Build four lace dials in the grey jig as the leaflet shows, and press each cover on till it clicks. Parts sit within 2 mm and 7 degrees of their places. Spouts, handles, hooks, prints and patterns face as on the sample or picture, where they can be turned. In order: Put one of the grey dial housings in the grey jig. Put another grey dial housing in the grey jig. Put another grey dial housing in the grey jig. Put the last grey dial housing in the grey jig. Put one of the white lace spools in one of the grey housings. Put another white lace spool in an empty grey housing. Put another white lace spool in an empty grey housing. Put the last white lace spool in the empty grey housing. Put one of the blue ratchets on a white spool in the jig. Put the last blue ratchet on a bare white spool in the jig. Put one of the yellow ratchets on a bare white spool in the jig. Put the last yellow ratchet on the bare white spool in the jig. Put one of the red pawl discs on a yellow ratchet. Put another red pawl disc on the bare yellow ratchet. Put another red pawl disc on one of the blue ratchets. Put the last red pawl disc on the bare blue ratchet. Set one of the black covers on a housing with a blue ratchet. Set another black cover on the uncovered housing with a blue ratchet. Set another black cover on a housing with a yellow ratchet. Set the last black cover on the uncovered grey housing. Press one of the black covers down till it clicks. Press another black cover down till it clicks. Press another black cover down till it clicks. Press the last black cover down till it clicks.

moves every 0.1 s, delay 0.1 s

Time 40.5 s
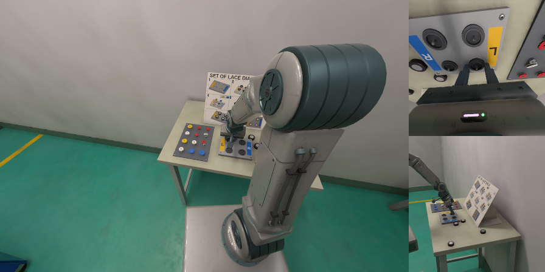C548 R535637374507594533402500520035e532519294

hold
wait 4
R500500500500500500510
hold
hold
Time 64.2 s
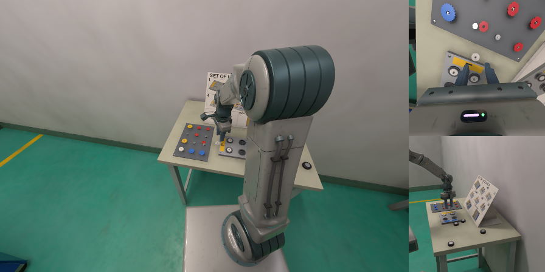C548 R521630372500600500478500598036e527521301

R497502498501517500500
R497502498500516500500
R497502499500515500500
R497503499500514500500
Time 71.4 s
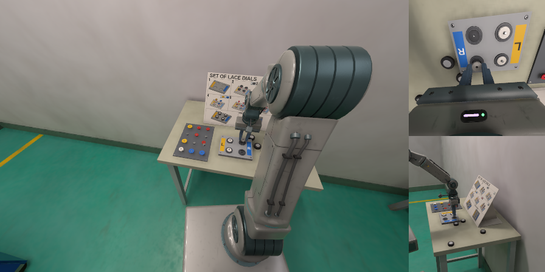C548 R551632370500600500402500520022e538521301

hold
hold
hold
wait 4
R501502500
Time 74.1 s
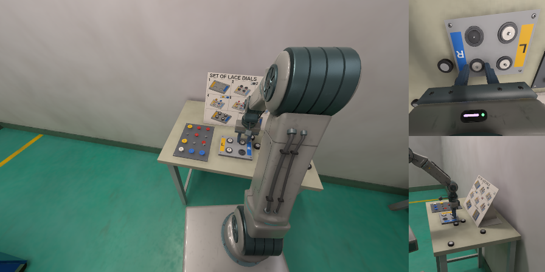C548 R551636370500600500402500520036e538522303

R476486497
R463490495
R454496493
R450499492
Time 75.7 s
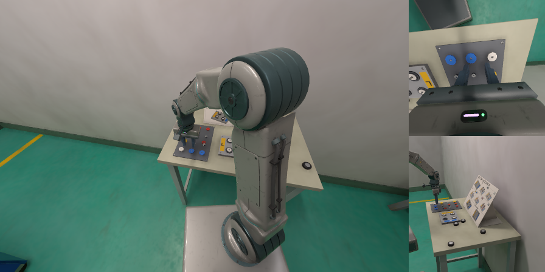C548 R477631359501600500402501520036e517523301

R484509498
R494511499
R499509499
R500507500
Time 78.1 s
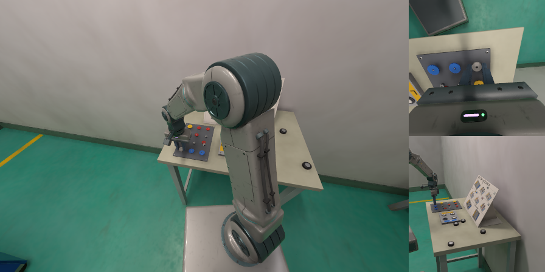C548 R471636359500600500402500520022e514525304

R508484499
R520482499
R534485498
R544491498
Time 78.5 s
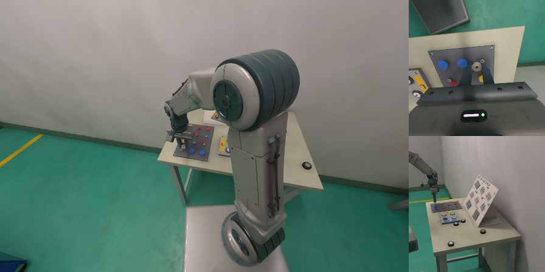C548 R479629358500600500402500520022e519522298

R549496498
R551499498
R551500497
R551500497
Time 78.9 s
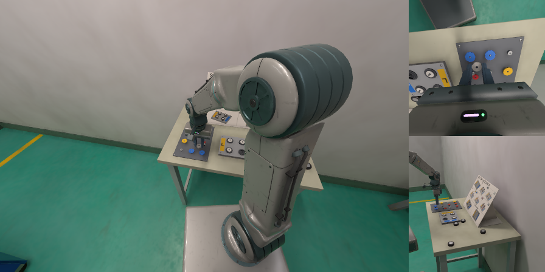C548 R499628357500600500402500520022e527519292

R551499497
R551500497
R550500497
R550500498
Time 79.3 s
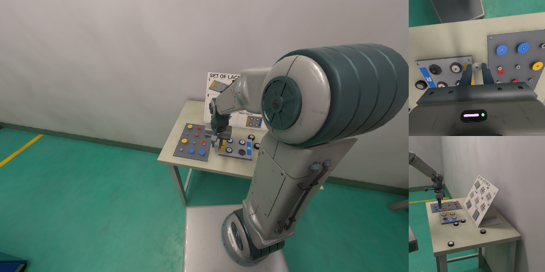C548 R520628356500600500402500520022e532517287

R551500497
R551500497
R547502497
R539504498
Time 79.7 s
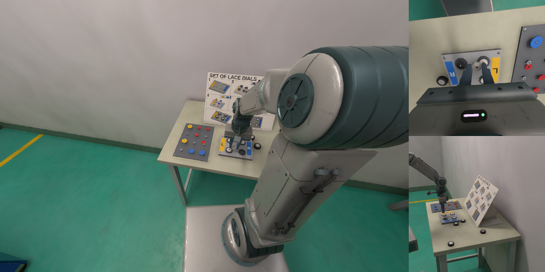C548 R541629354499600500402499520022e536517285

R526507499
R513508500
R504508500
R501505500
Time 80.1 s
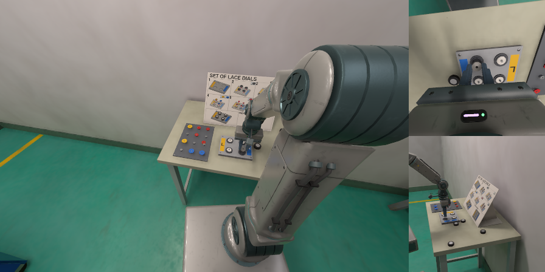C548 R548632354500600500402500520022e537517288

R500502500
hold
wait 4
R500502500
R499505500
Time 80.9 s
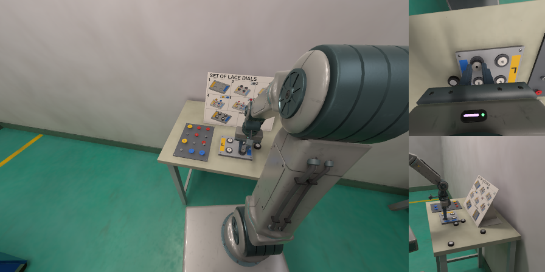C548 R548632354500600500402500520022e537517288

R499507500
R500507499
R500507499
R500506500
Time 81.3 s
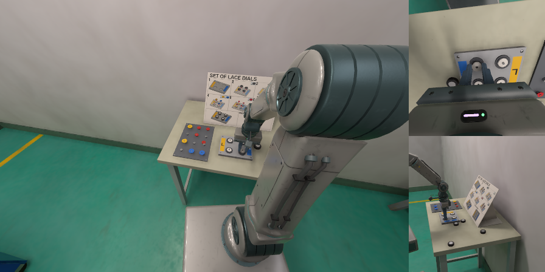C548 R548635354500600500402500520022e537518290

R500504500
hold
hold
hold
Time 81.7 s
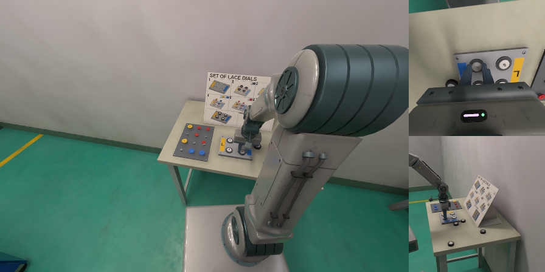C548 R548636354500600500402500520022e537518291

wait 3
R500501500500499500519
hold
R500501500500500500500
hold
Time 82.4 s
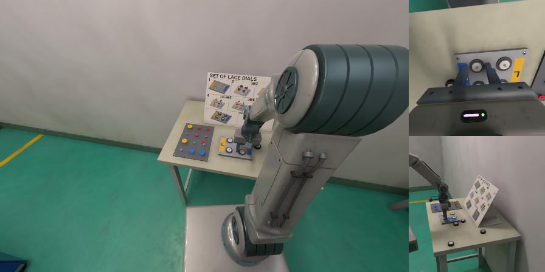C548 R548637354500600500402500519041e537518291

R499496500
R497490500
R489486500
R475486499
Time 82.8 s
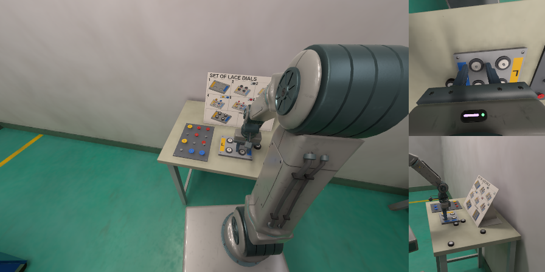C548 R547634354500600500402500520041e537517288

R461490499
R452495499
R448499499
R447500499
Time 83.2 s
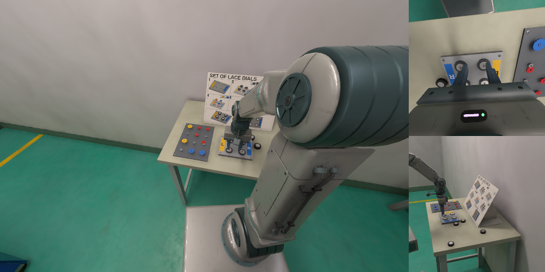C548 R530631354500600500402500520041e534517286

R446500499
R446501499500500501500
R451503499
R458506499
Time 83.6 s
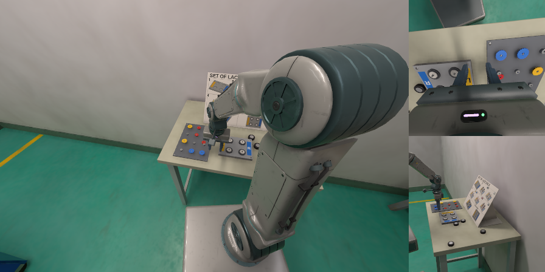C548 R508631353500600500402500520041e529518289

R470509499
R484511499
R494511500
R499510500
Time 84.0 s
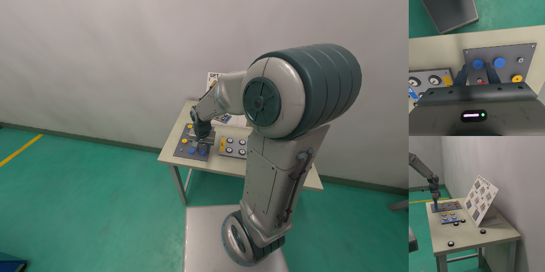C548 R498635353500600500402500520041e526519294

R500507500
R500504500
hold
hold
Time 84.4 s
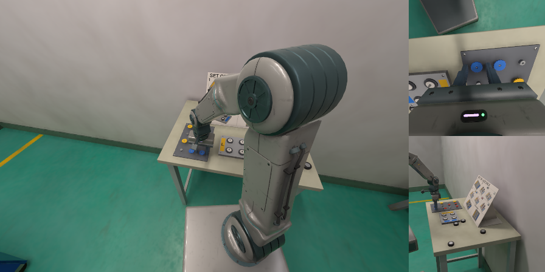C548 R497637353500600500402500520041e525520295

R501500500
hold
hold
hold
R500500500500500500482
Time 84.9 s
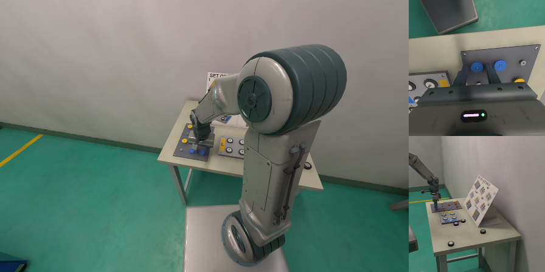C548 R498637353500600500402500520041e525520295

hold
hold
hold
R501496500
R501489500
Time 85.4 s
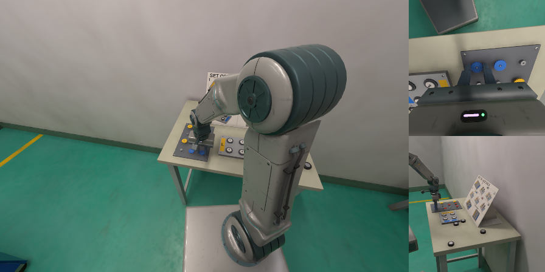C548 R498637353500600500402500520027e525519295

R509483500
R523481501
R538485501
R549491501
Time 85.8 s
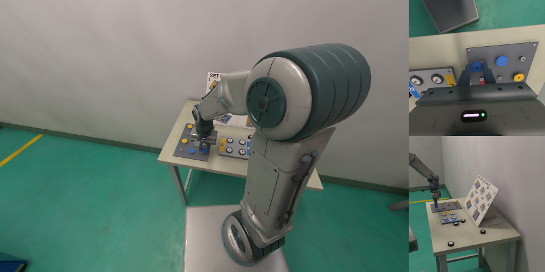C548 R504631353500600500402500520027e530518288

R554497501
R556499501
R556500501
R556500501
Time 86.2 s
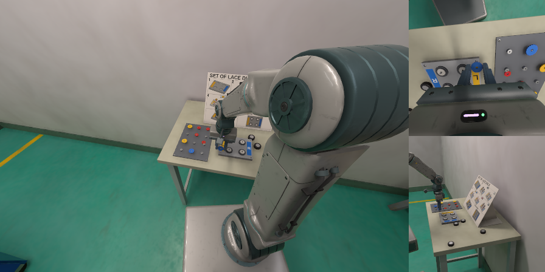C548 R526629353499600500402499520027e534517285

R551502501
R543504501
R529507501
R515509501500500499500
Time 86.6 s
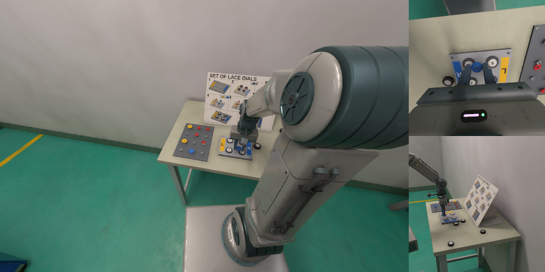C548 R546630354499600500402499520027e537517287

R505508500
R501505500
hold
hold
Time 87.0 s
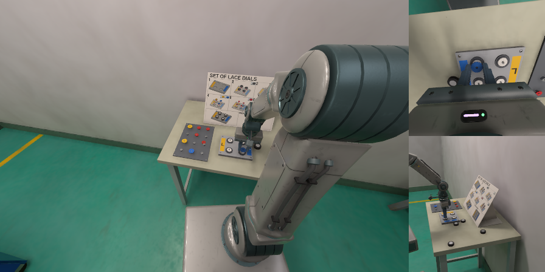C548 R548633354500600500402500520027e537517289

hold
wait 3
R499503500
R499506500
R500508500
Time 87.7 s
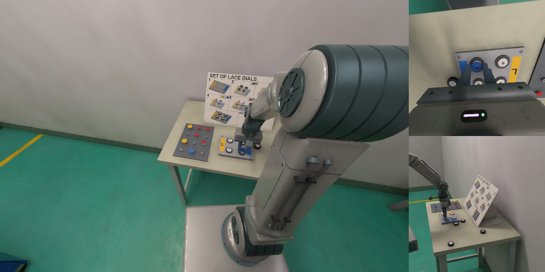C548 R548634354500600500402500520027e537518289

R500507500
R500504500
R500502500
hold
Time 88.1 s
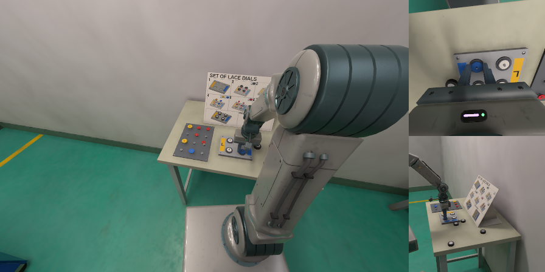C548 R548636354500600500402500520027e537518291

hold
R500500500
hold
hold
R500500500500500500514
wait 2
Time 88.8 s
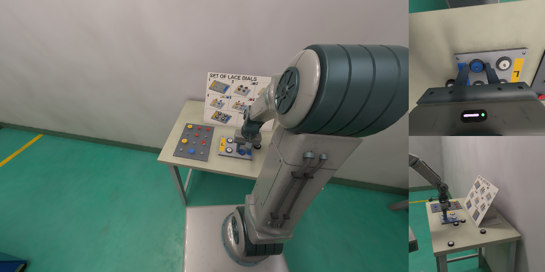C548 R548636354500600500402500520041e537518291

hold
R499496500
R497490500
R488486500
R474487501
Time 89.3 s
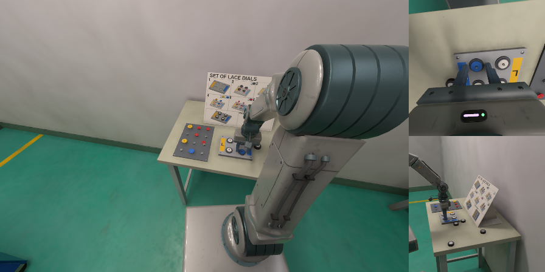C548 R547634354500600500402500520041e537517288

R460491501
R451496501
R447499501
R445500502
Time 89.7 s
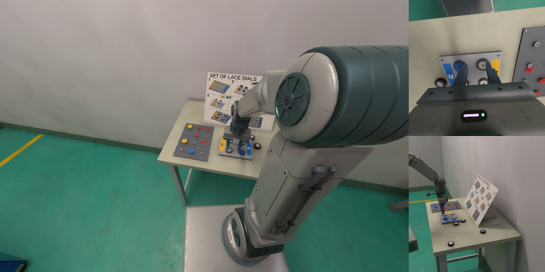C548 R530631354500600500402500520041e534517287

R445500502
R445500501
R445500501
R445501501
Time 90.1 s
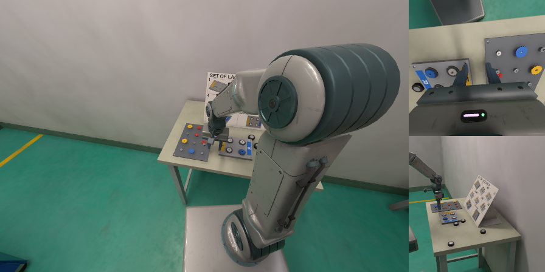C548 R507631355501600500402501520041e528518291

R449503502
R457505502
R469508501
R483511500
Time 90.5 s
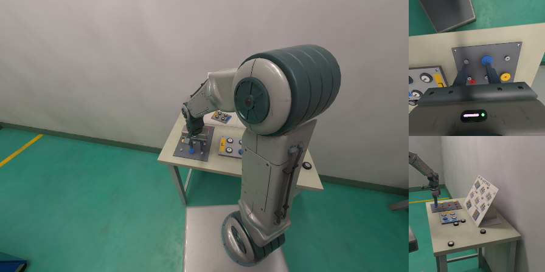C548 R487632356501600500402501520041e522521297

R493512500
R499511500
R500507500
R501504500
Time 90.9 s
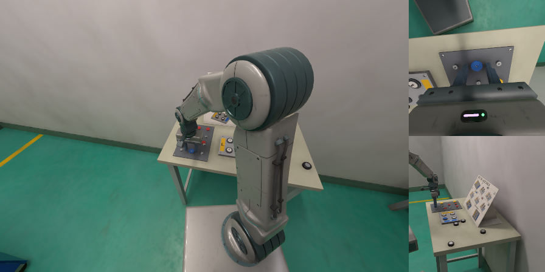C548 R484637356500600500402500520041e520522300

hold
hold
hold
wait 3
R500500500500500500482
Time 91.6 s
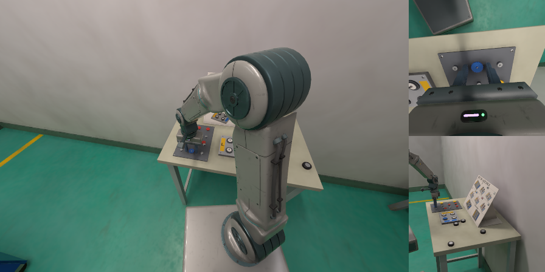C548 R484637356500600500402500520041e520522300

hold
hold
hold
R500496500
R501490500
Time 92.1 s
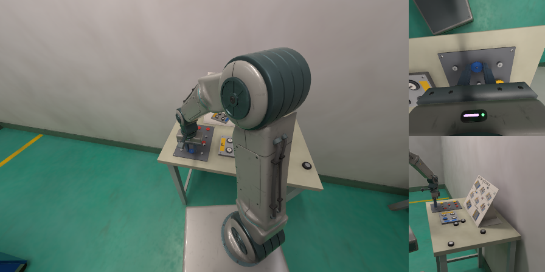C548 R484637356500600500402500520028e520522300

R508484502
R521481505
R534484507
R544491509
